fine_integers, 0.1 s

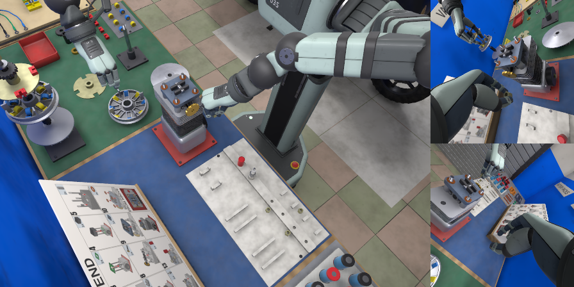R 614 -78 295, -1 0 -100, 0 100 0, 11, tips 13 23 105, 13 56 106, 5 37 63, -8 33 56. L 445 114 246, 0 0 -100, -77 64 0, 2, tips 13 -29 104, 13 -50 105, 6 -38 53, -8 -36 47. Base. Camera 723 452 880, -31 -37 -88, -80 59 4
61418,-7825,29485,51,-31360,59,1056,1275,2299,10453,1259,5572,10579,535,3659,6274,-844,3343,5589,44547,11383,24572,-13300,28419,-44,213,1277,-2910,10395,1319,-4970,10500,563,-3797,5269,-828,-3568,4720,0,0,0

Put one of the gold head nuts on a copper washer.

61442,-7764,29493,52,-31359,64,1041,1291,2270,10485,1240,5585,10581,530,3736,6221,-843,3343,5533,44604,10163,26148,-13367,28396,-58,0,1374,-3930,10078,1476,-3953,10131,561,-3797,5257,-825,-3526,4757,-4,-19,5
